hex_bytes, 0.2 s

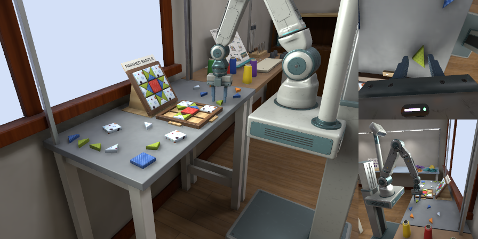R 172 436 1175, 0 100 0, 94 0 -34, 43. Base. Camera 1300, -2 41 91, 100 4 0

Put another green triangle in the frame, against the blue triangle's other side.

8068088137FD7FF81DF97800800800
